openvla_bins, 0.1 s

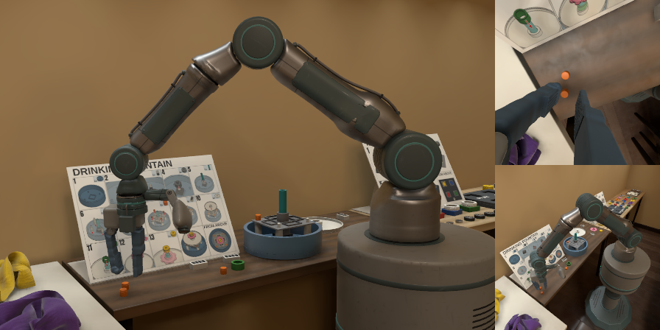R -255 237 1253, 2 99 15, 99 0 -11, 29. Base. Camera 470, -1 -99 -14

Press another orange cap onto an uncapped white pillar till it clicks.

124 132 124 129 129 128 82 128 128 128
